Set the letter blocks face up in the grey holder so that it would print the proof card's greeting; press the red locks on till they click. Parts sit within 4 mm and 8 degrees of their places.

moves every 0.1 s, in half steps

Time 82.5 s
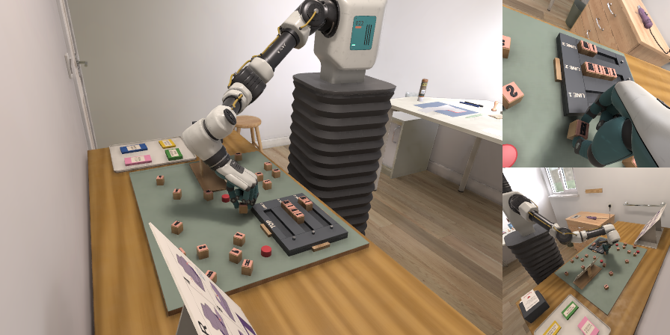C525 R498618444500600500599500487008t516531624i516565625m507544571r490541563l479539557e499552517

R503452503501508502500m500500497l501501498
R505460503500518500500m500500497r500500497l500500498
R510472502500532500500
R511480501500542500500m500500497r500501497l500500498
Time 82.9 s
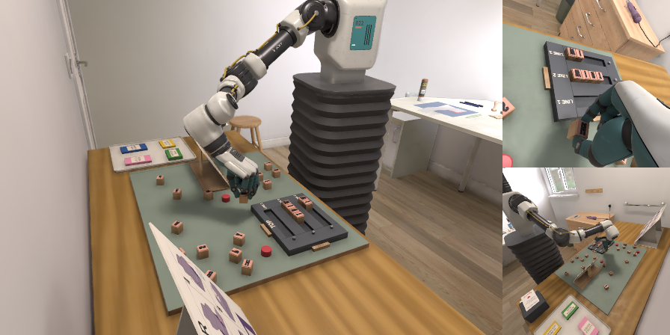C525 R499609444499600500597500475008t516531624i516565625m507544567r490540559l479539554e492549523

R516490500500552500500
R516494500500560500500m500500497r500501498l500501498
R516496500499562498500
R517496498499560498500m500501498r499501499l500501499
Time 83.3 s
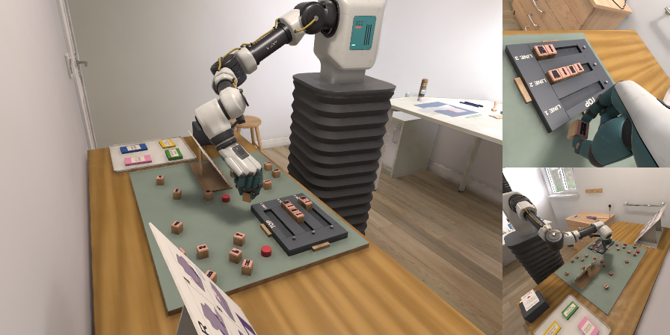C525 R501608443499600501580501440008t516531624i516565625m507544564r490541557l479540552e484544534

R517498498500560500500
R517498498500558500500
R516496497500556500500
R516496497499554498500
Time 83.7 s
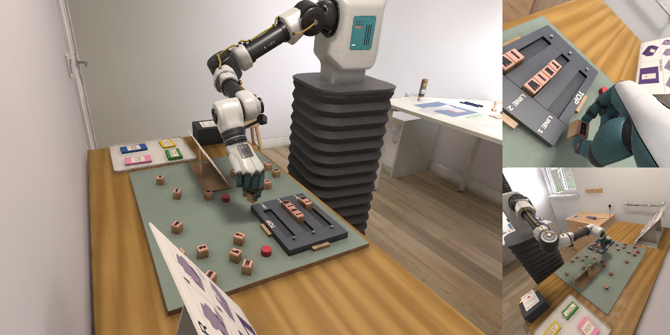C525 R504608443500600501549501413009t516531624i516565625m507545563r490542557l478541551e481543541

R517498498499558498500
R517498498498560501500
R516498497498562501500
R517496496500564500500
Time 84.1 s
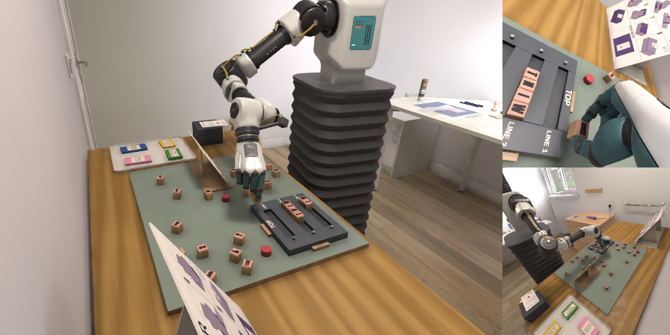C525 R507608442500600500511500401009t516531624i516565625m507545563r490542557l478541551e487553545

R517498496500564500500
R517496496501562502500
R516498497501562502500
R516498497501564502500
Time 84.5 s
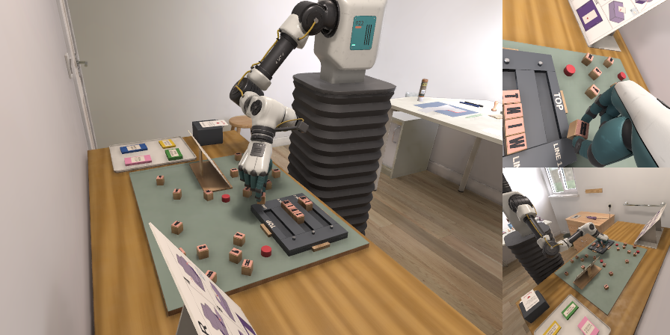C525 R510608442501600500467500406009t516531624i516565625m507545563r490542557l478541551e502568544

R516498497500564503500
R517498498500562503500
R517498498501562502500
R516498497500562500500
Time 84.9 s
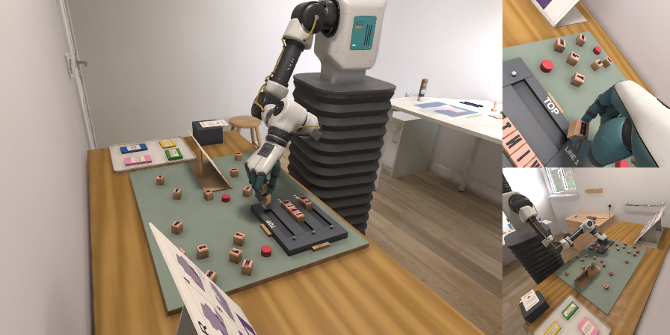C525 R513608441500600500433500426009t516531624i516565625m507545563r490542557l478541551e520577538

R515498495500556500500
R513498497501548502500
R510498499501538502500
R508502501501532502500
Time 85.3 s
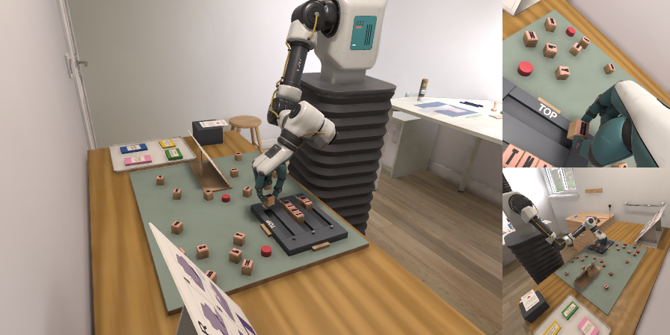C525 R516609440500600500409500458009t516531624i516565625m507545563r490542557l478541551e533578530

R507508502500522500500
R506514500500512500500
R501518502
R501520502500502500500
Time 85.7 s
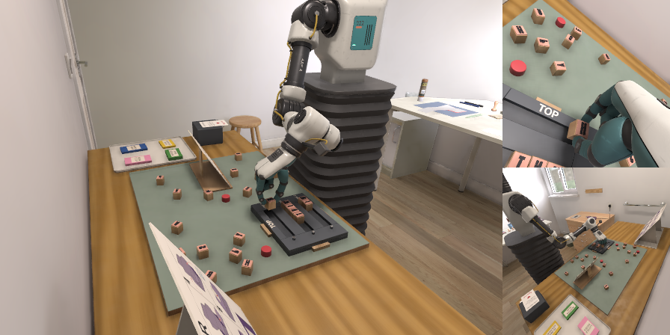C525 R517611440500600500405500468009t516531624i516565625m507545563r490542557l478541551e536578528

hold
R501502502
hold
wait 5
R501498504500506503500t500512497i502487497r500501499l500501500
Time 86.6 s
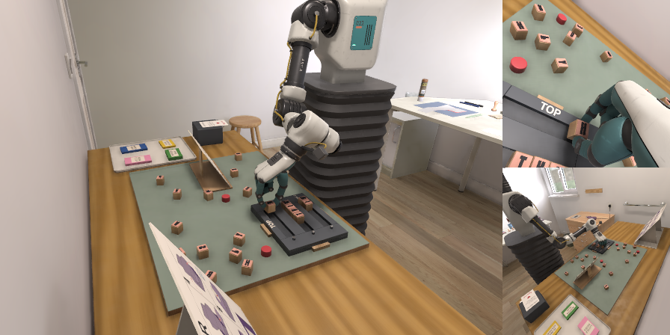C525 R516614440500600500405500469009t516531624i516565625m507545563r490542557l478541551e536578528

R501500507498510504500
R502502509498510504500
R501504507
R501506504
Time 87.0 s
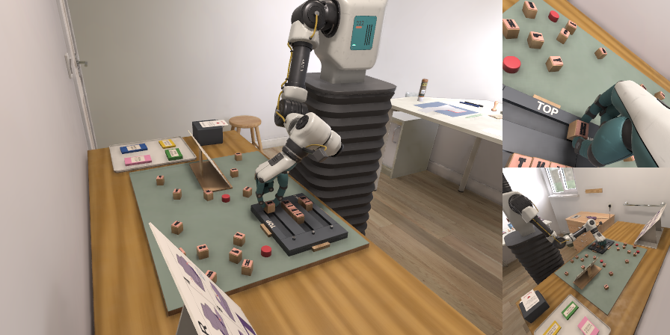C525 R516615441498600499403498474009t515531624i516565625m507545563r490543556l478542551e538579528

R500508503
R500508503
R501506504
R500504506
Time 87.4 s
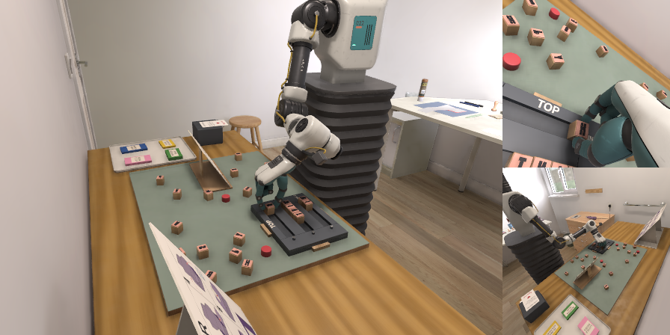C525 R516617442498600499403498474009t515531624i516564625m507545563r490543556l478542551e538579529

R500504506
hold
hold
R501496502
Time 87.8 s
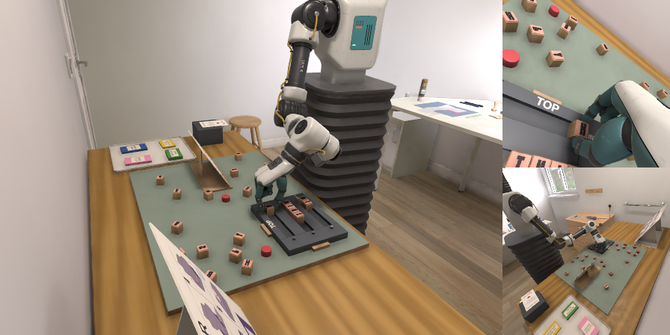C525 R516618442498600500403498474009t515531624i516565625m507545563r490543556l478542551e538579529

hold
hold
R501498502t500507498i500494498
R501500502t499500500i500499500
R501500502t500498500i500502500
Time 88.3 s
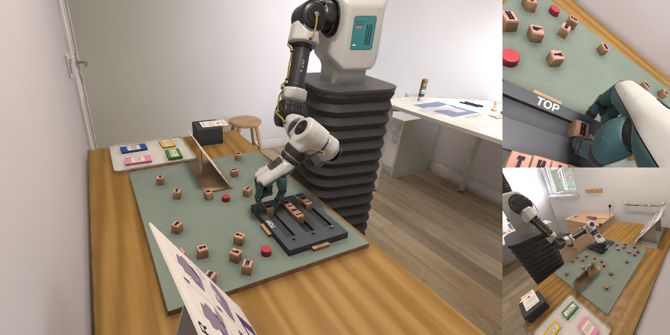C525 R516618442498600499403498474011t515530624i516566625m507545563r490543556l478542551e538579529

Rt500496500i501504500
R501490502
R501480502t500497500i500502500m500500501r500500501
R501468502t500498500i499500500m500499505r500500503l500500503
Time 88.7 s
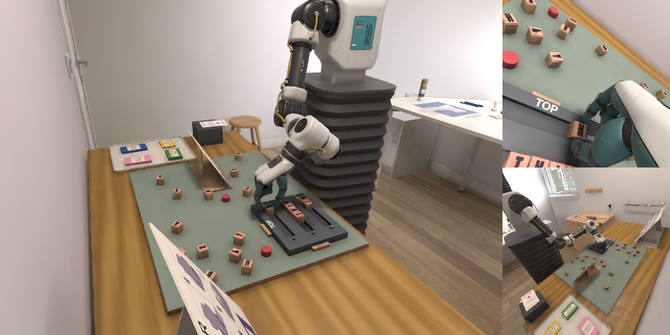C525 R516616442498600499403498474016t515526624i516569625m507545564r490543556l478542551e537579529

R500464500m500500506r500499504l501498505
R489468496500494500500t500499500m500500506r500498506l501497504
R475476492500488500500m499500506r500499504l501498504
R453484488500480500500m499500502r500500503l500499504
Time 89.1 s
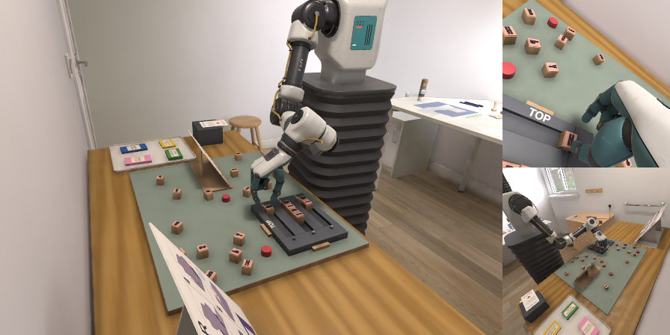C525 R512611441498600499405498469016t515525624i515569625m506544572r490541562l479539557e534578529

R436486484500472500500m500500502r500500502l500500503
R421486478500464500500m500500502r500500502
R411488473500458500500m500500502
R407490471499456498500r500499501
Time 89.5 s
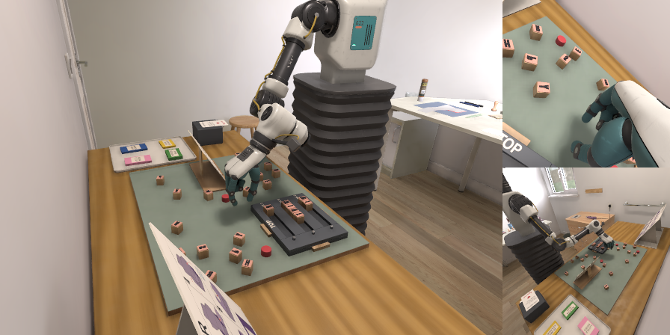C525 R495609436498600499416498445016t515525624i515569625m506544573r490541565l478539559e517573530

R406492473500456497500m500500501r500499501
R408496473502458499500
R408498473500458500500r500500501
R407500471500458500500
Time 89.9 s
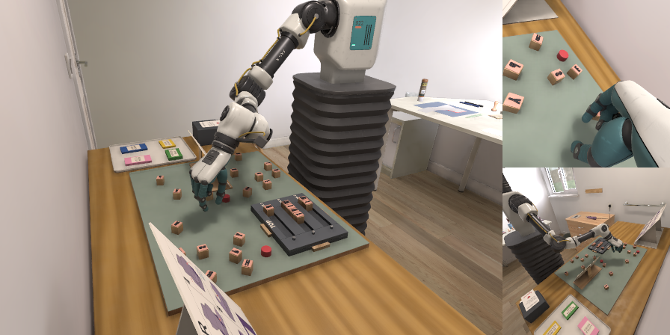C525 R479609431500600500433500425016t515525624i515569625m506544574r490540565l478539559e500562531

R408500473498458501500
R421502475497464500500
R436502481500470500500
R456502488500478500500
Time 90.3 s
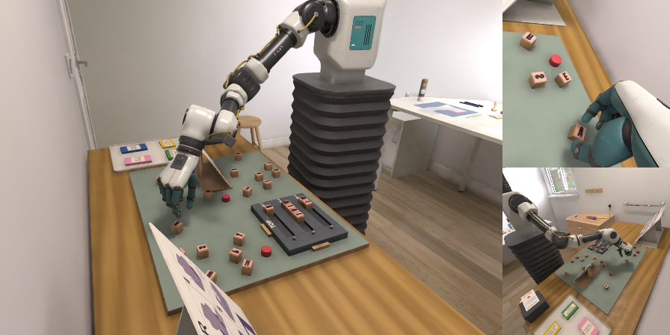C525 R461610425500600500457501410016t515525624i515569625m506544574r490541566l478539559e496554525

R469500492498484501500
R480498496498490501500
R490496498
R498496501500498500500
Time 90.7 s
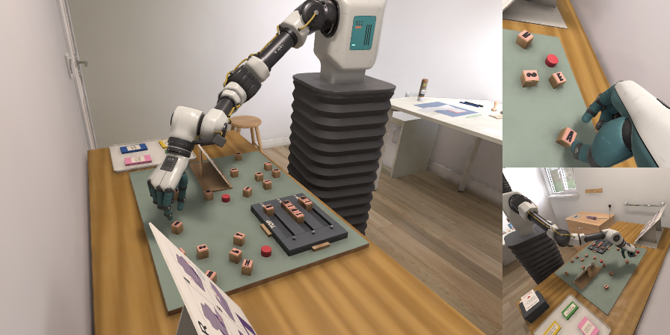C525 R457610424500600500463500407016t515525624i515569625m506544574r490541566l478539559e496552521

hold
R503496503
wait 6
R505512503500504500500
R505530503500506500500
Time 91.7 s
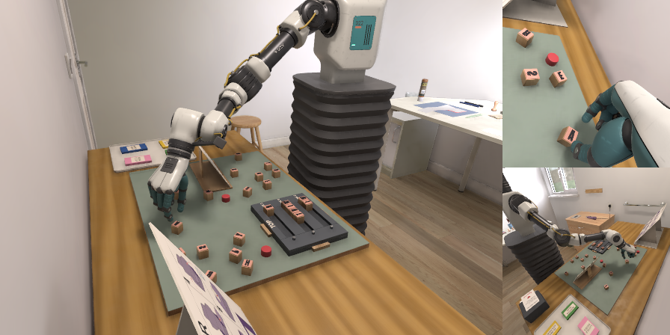C525 R457613424500600500461500408016t515525624i515569625m506544574r490541566l478539559e497552520

R505538503500506500500
R503534503t500505500i500496500
R503524503
R503514503i500496500
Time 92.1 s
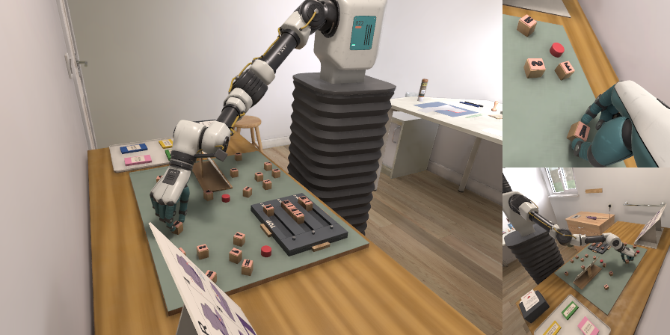C525 R457619424500600500460500408012t515528624i515566625m506544574r490541566l478539559e502554517

R503504503t500504500i500496500
Rt500499500i500495500
R503496503t500503499i500498499
R503494503t501508498i501493498m500500498r500500498l501500499
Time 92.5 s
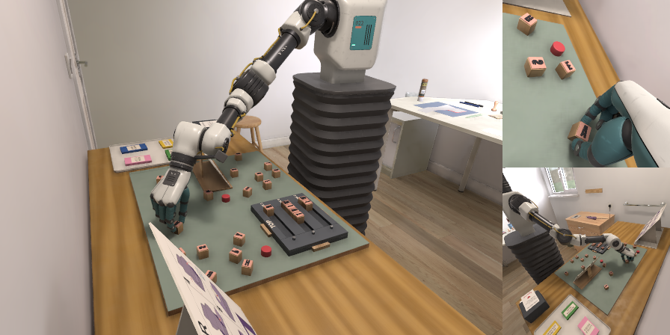C525 R457620424500600500460500408011t515528625i515564626m506544574r490541566l478539559e502554517

R503488503t501515496i501489496m500500497r500500497l501500497
R503476503i502487496
R501460504t501514496i502486496m500500497r500500497
R504450505m500500497r500500497l501501498
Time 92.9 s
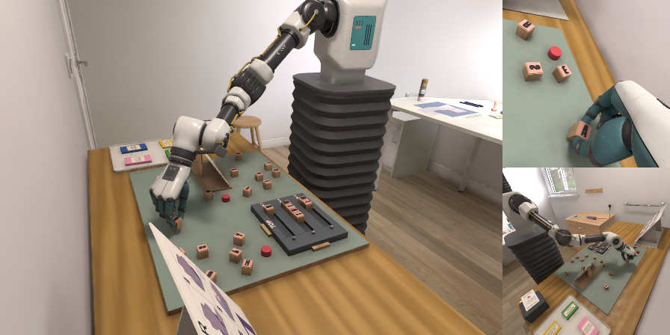C525 R457617424500600500460500409008t515531624i515563625m506544571r490540563l479539556e500554519

R512450505500504500500m500500497l501501498
R526458506500508500500m500500497r500500497l500501498
R546468511500514500500
R563476515500520500500m500500497r500501497l500500498
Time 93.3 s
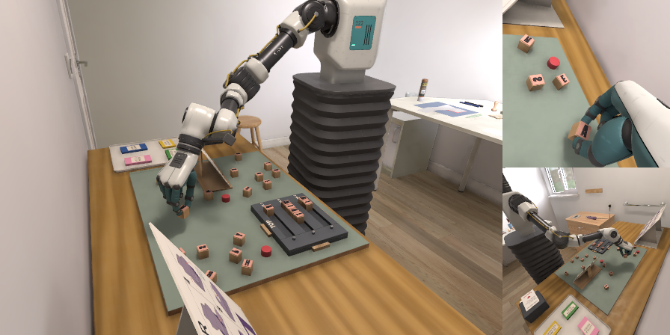C525 R462609425500600500455500411008t515530624i515563625m507544567r490540560l479540554e496554524

R580482516500526500500
R592488519500530500500m500500497r500501498l500501498
R598492519500530500500
R598494519502530499500
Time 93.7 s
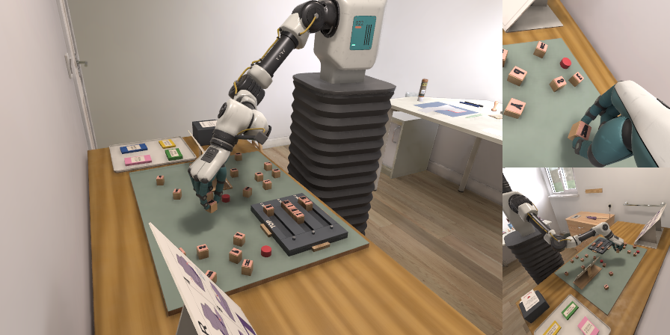C525 R481606429499600500436499423008t515530624i515563625m507544564r490541557l478541552e500561529

R599496518502532499500m500501498r499501499l500501499
R598498516500532500500
R597502517500532500500
R595502519500532500500
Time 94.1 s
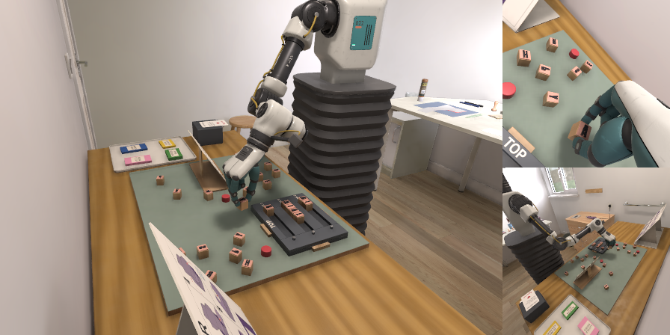C525 R501607432500600500420499440009t515530624i515563625m507545562r490542556l478542551e515571528

R588504517502528499500
R577504516502524499500
R561506513500520500500
R549508511500516500500
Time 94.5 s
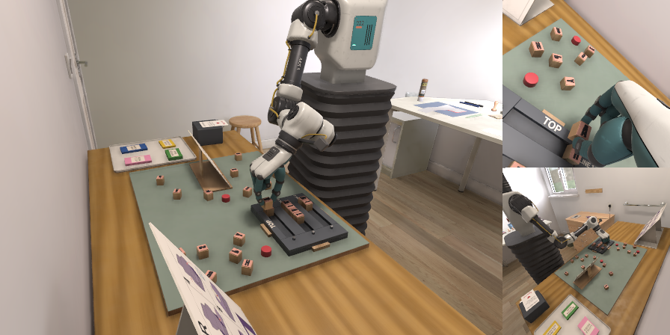C525 R515608435500600499411500454009t515530624i515563625m507545562r489542556l478542551e532577526

R532512507501510502500
R520516504500506500500
R510520502
R505520503
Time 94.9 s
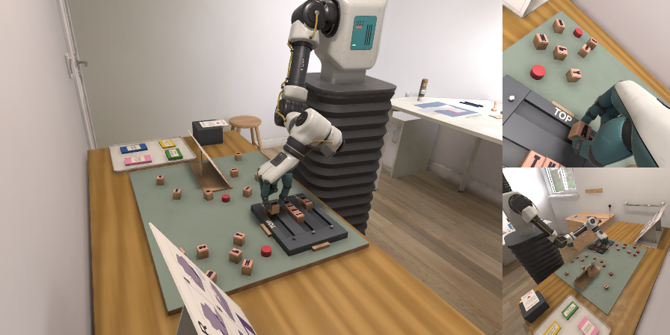C525 R519612435500600500410500457009t515530624i515563625m507545562r489542556l478542551e538578526

R503512503
hold
R501496502500500500500
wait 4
R498496501
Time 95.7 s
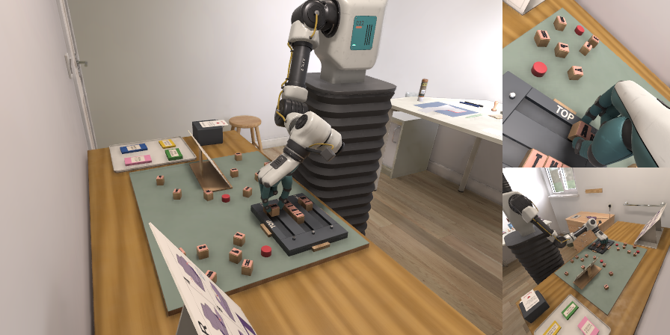C525 R519614436500600500410500457009t515530624i515563625m507545562r489542556l478542551e538578526

hold
R500496500
hold
hold
hold
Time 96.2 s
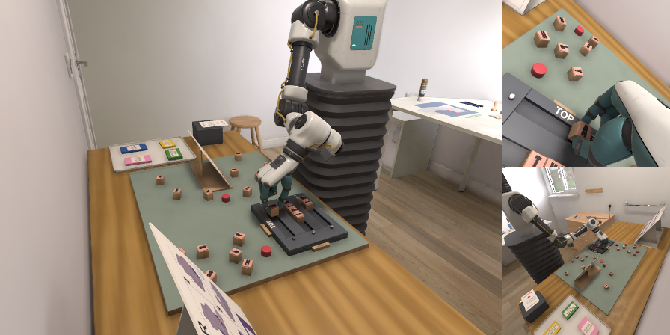C525 R519614435500600500410500457009t515530624i515563625m507545562r489542556l478542551e538578526

R501502504501502502500
R501506504
R501508504500502503500
R501508504
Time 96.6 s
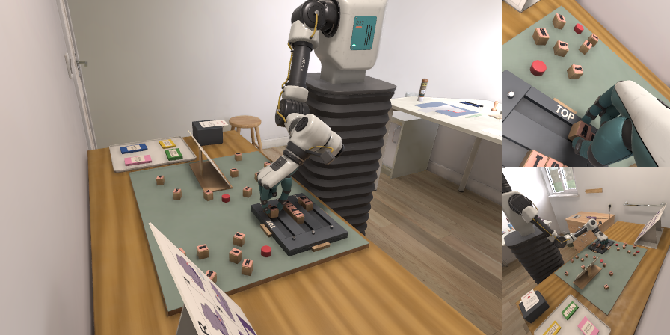C525 R519615436499600500409499458009t515530624i515563625m507545562r489542556l478542551e538578526

R501508504
R500506503
R500504506
R500502506
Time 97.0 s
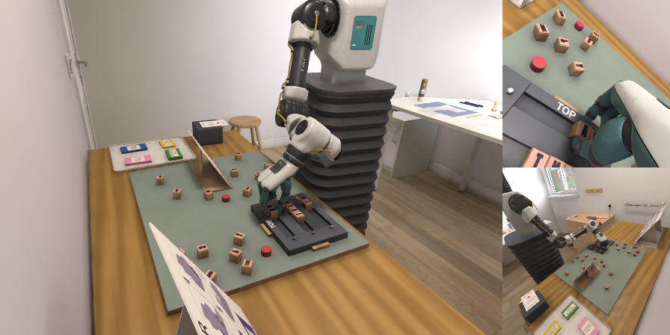C525 R518617436499600500409499459009t515530624i515563625m507545562r489542556l478542551e538578527

R500500506
R500498503
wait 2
R501498502t500507498i501493498
R501500502t501500500i500499500
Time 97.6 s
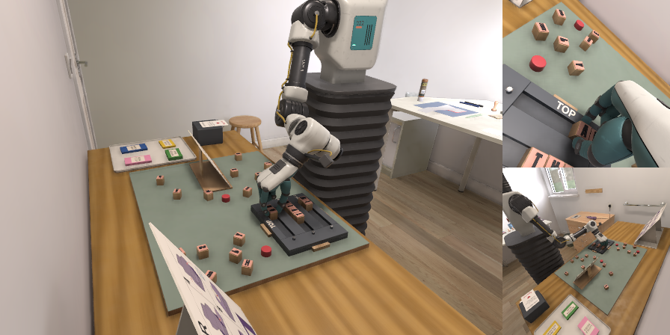C525 R518618437499600500409499459009t515530624i515563625m507545562r489542556l478542551e538579528

R501500502t500498500i500502500
Rt500496500i500504500
R503490503i500504500
R503480503
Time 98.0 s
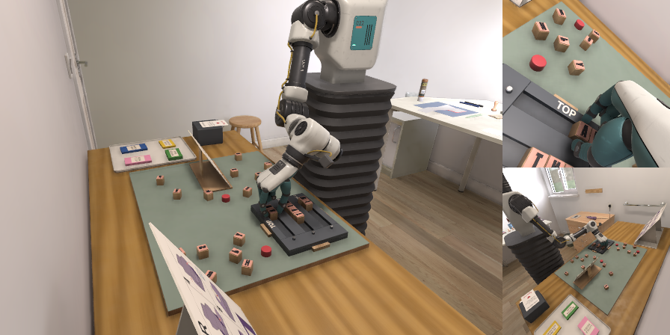C525 R518618437499600500409499459015t515527624i515567625m507545562r489542556l478542551e538579528

R501468502m500499505r500500502l501498502
R498464501499502498500t500496500i500503500m500499506r500498506l500499503
R486470502500506500500i500503500m500500506r500500505l500499504
R470480505500512500500m500501504r500499503l500499503
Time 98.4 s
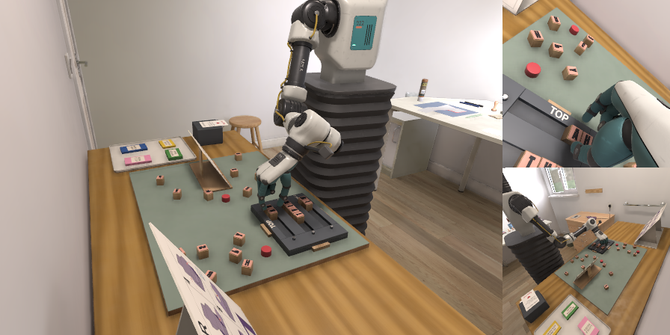C525 R517612437499600500408499460019t515523624i515570625m507544568r490541561l478541554e537578527

R447488506500522500500i500501500m500501503r500500502l501498504
R427492510500530500500r500500502
R408494513500536500500m500500502r500500502l501499503
R398494516500540500500r500500502
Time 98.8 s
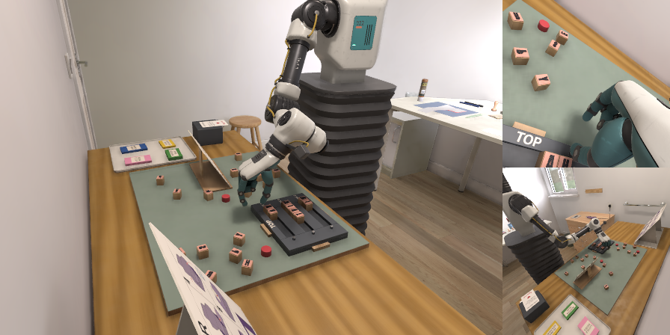C525 R503611438499600500402499478021t515522624i515571625m507545571r490541563l479539558e528574524

R393494520500544500500m499500502r500500502
R395496524500546500500r500500502l500500501
R397496530500548500500m500499501
R398494537500548500500m500499501r500499501
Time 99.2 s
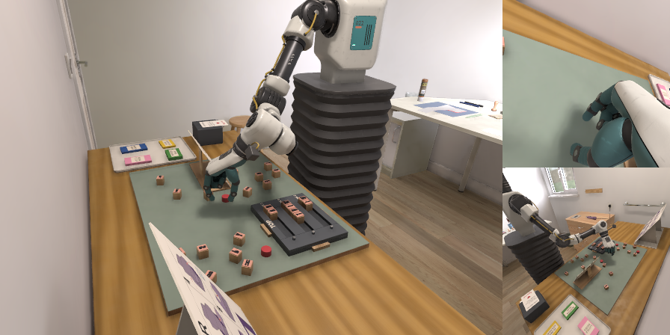C525 R481611443500600500401500511021t515522624i515572626m506545573r490541566l478539559e516567521

R401494545500548500500
R404496551500550500500m500499501
R409496557498550501500
R413494561500550503500m500500501
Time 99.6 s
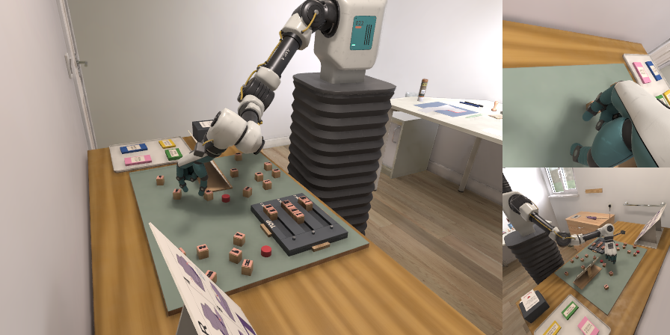C525 R463611451500600500408500540021t515522624i515572625m506544574r490540566l478539560e506560520

R424494562501546502500
R436494555500540500500
R451496547500532500500
R462496538500526500500
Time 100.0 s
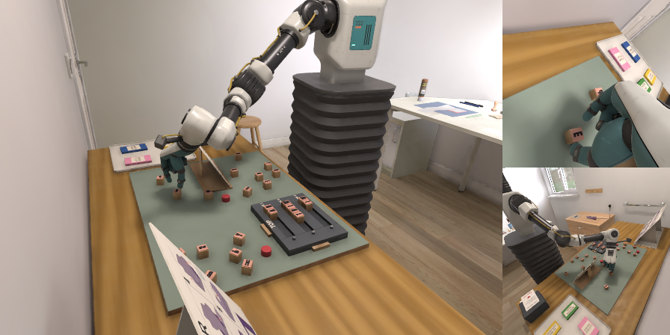C525 R447611463500600500427500568021t515522624i515572625m506544574r490540566l478539560e499555520

R477496528500518500500
R487494516500510500500
R495496510501504502500
R501496504
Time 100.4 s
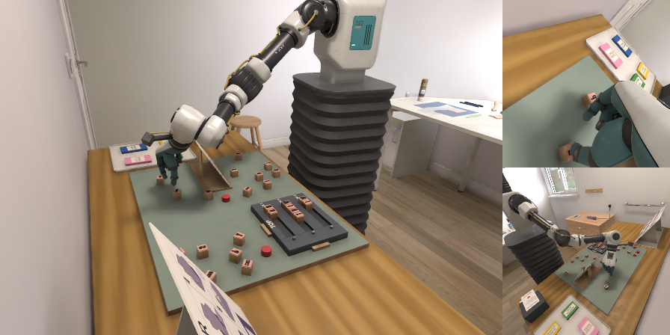C525 R443611467500600500433500574021t515522624i515572625m506544574r490540566l478539560e498553520

R504496502500500500500
hold
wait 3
R504496505
hold
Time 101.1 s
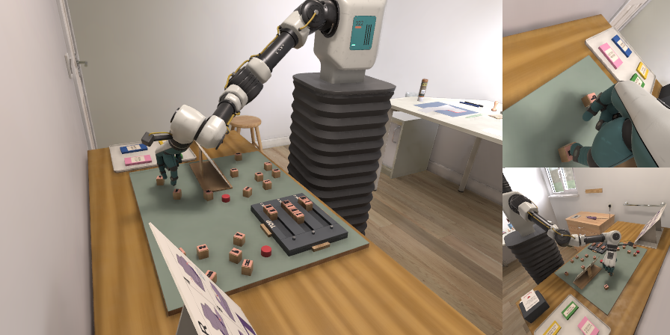C525 R443611467500600500433500574021t515522624i515572625m506544574r490540566l478539560e498553520

R504496505
hold
hold
hold
B502501495
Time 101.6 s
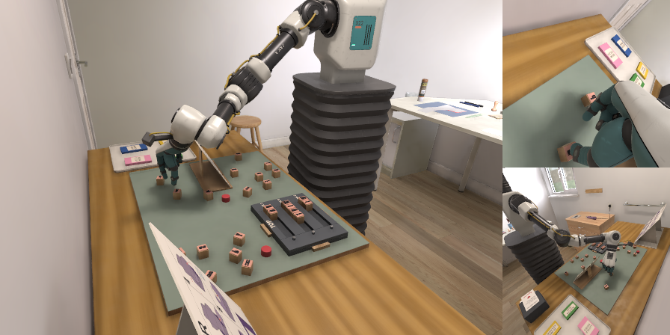C525 R443611467500600500433500574021t515522624i515572625m506544574r490540566l478539560e498553521

B507502481
B514504462
B519505449
B520505447
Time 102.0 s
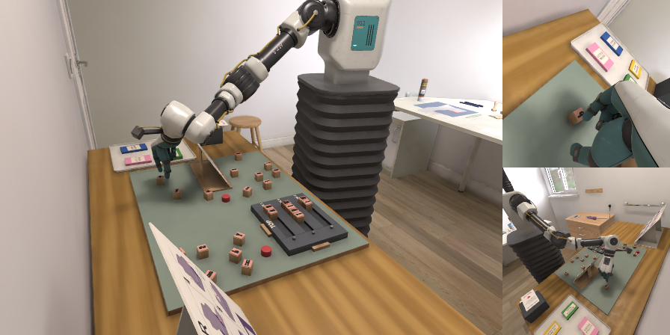C525 R435611480500600500442500582021t515522624i515572625m506544574r490540566l478539560e496553526

B516504457
B509503475
hold
hold
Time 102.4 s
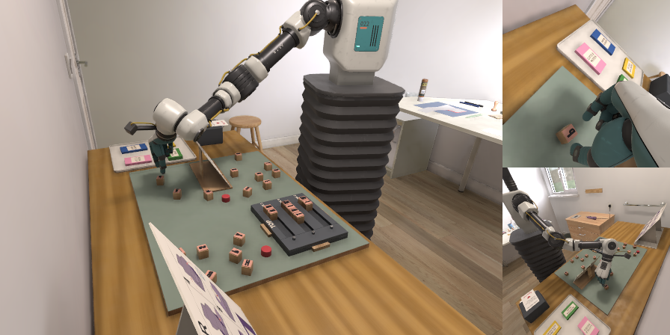C525 R431611486500600500447500585021t515522624i515572625m506544574r490540566l478539560e494553530

hold
hold
hold
hold
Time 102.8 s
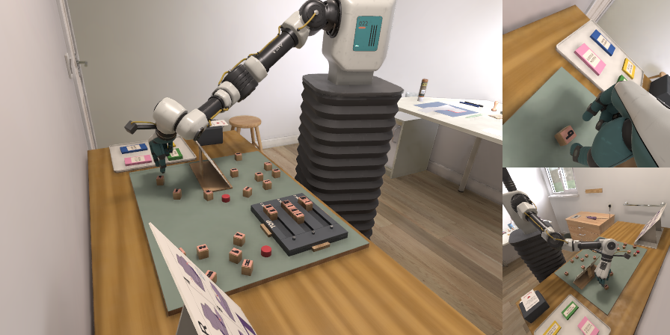C525 R431611487500600500447500585021t515522624i515572625m506544574r490540566l478539560e494553530

hold
hold
R503498503
R500512503500498500500
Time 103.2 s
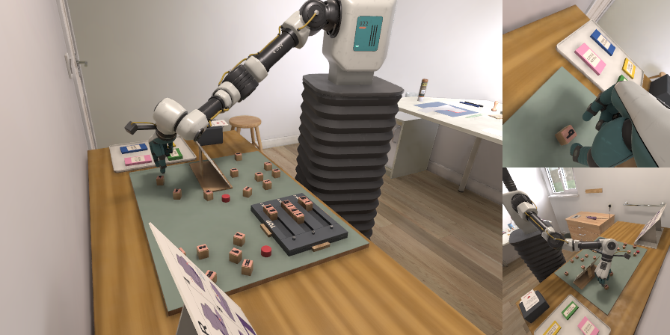C525 R431611487500600500447500585021t515522624i515572625m506544574r490540566l478539560e494553530

R497528503
R498538501
R500534500t500505500i500495500
R503524500
